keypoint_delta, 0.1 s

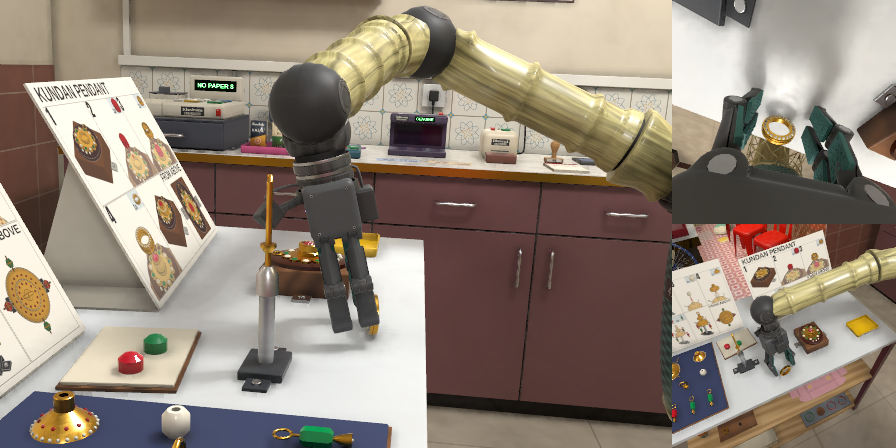R 29 267 793, 24 97 0, -6 1 100, 63. Camera 1152, 1 21 98, 100 -4 0

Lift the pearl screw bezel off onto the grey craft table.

R488508499522493502522492502
